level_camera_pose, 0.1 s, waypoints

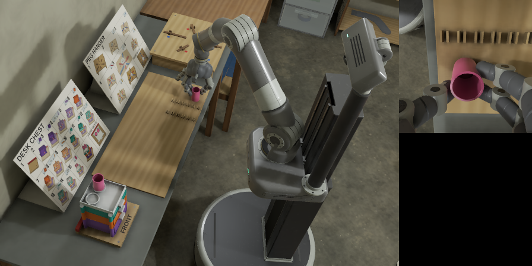R 135 1546 1529, 0 100 0, -95 0 32, 21, tips 0 -22 175, 30 21 178, 0 22 178, -30 105 171. Base. Camera 1608, 7 77 63, 100 -9 0
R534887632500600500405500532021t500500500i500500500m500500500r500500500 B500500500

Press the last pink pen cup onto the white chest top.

R534883632500600500405500532006t500533483i500473488m500473488r500492504
